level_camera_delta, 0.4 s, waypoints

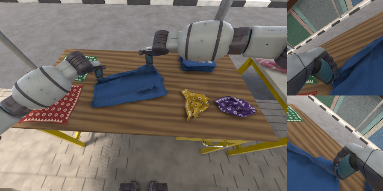R 40 513 590, 0 100 -1, -19 1 98, 0, tips 23 53 150, 30 73 154, 6 67 153. L -292 563 525, -1 100 1, 18 1 -98, 0, tips 23 -52 151, 30 -71 154, 6 -68 153. Base. Head 0 56. Camera 1406, 0 83 56, 100 0 0

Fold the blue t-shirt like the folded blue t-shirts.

R507516466499500500500t501517493i499484494m500496498 L502501491499500500500t501482492i499517494m500505498 B500500500
